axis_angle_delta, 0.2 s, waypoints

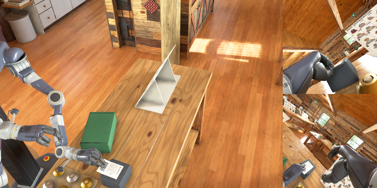R 519 -255 352, 49 9 -86, 85 15 50, 66, tips 15 6 124, 24 87 125, 6 87 125, -10 40 66, -21 39 60. L 661 -182 79, 84 -11 -52, -52 7 -85, 0, tips 15 -43 123, 24 -56 125, 6 -56 125, -10 -40 60, -21 -40 54. Base. Camera 1087 -815 1169, -20 72 -66, 98 19 -9

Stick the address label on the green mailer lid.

right position: 0.0 0.0 0.0; gripper: 6.6; thumb: 0.0 0.0 0.0; index: 0.0 -0.1 0.0; middle: 0.0 0.0 0.0; ring: 0.0 0.0 -0.1; little: 0.0 0.1 -0.1
left position: 0.1 0.0 0.5; rotation: 0.17 0.99 0.02 0.5; gripper: 0.0; thumb: 0.1 -1.2 -0.5; index: -0.2 0.8 -0.3; middle: 0.0 0.9 -0.4; ring: 0.0 -0.1 -0.3; little: 0.0 -0.1 -0.2
base: 0.0 0.0 0.0
